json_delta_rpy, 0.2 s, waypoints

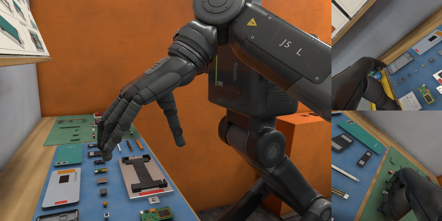R 444 -244 7, 5 0 -100, 100 -2 5, 4, tips 17 33 106, 18 60 108, 7 43 74, -10 40 66, -22 39 60. L 432 318 187, 0 0 -100, -100 0 1, 96, tips 15 12 123, 21 -106 124, 4 -106 125, -13 -107 122, -28 -104 102. Base. Camera 503 635 316, -30 -93 -23, -95 30 3

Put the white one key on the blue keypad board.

{"right": {"position": {"x": 0.0, "y": -0.2, "z": -0.2}, "grip": 0.03, "thumb": {"thumb_x": 0.0, "thumb_y": 0.9, "thumb_z": 0.0}, "index": {"index_x": -0.1, "index_y": -1.5, "index_z": 0.0}, "middle": {"middle_x": 0.0, "middle_y": 0.0, "middle_z": 0.1}, "ring": {"ring_x": 0.0, "ring_y": 0.1, "ring_z": 0.1}, "little": {"little_x": 0.5, "little_y": 0.3, "little_z": 0.1}}, "left": {"position": {"x": 0.1, "y": 0.1, "z": 0.0}}, "base": {"forward": 0.1, "left": 0.1, "turn_left": 0.0}}
